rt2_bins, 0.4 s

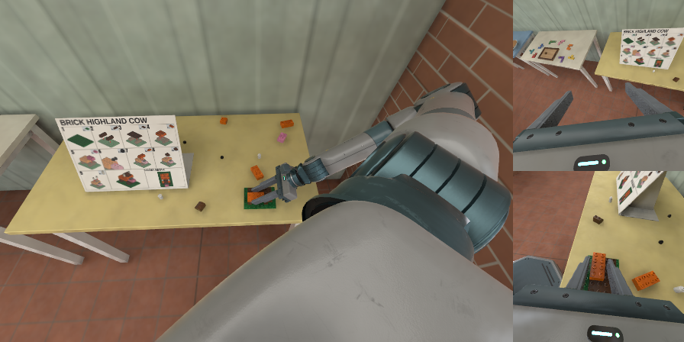R 393 -315 52, 49 56 -66, 75 -66 0, 41. L 463 397 593, 68 -3 -73, -24 -95 -18, 128. Base. Head -43 55. Camera 105 -49 779, 42 -39 -82, -68 -73 0

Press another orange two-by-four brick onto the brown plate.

0 128 128 128 128 128 128 173 127 128 128 128 128 128 0 128 128 128 128 128
